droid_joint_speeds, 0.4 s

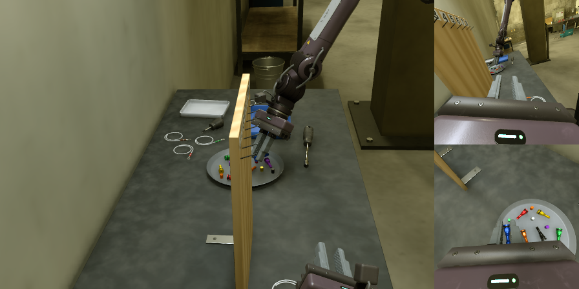R joints 3 90 -63 89 5 17 -113, 379 -493 89, 54 28 -79, 47 -88 1, 15. L joints 57 47 -100 81 -15 65 -167, 404 51 208, -28 -96 -7, -89 28 -36, 22. Torso joints 900. Base. Camera 668 589 737, -14 -87 -48, -98 19 -5

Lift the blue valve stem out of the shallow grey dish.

[0.02, 0.38, -0.01, 0.33, 0.05, 0.00, 0.18, 1.00, 0.00, 0.00, 0.00, 0.00, 0.00, 0.00, 0.00, 0.80, 0.000, 0.000, 0.000, 0.000]
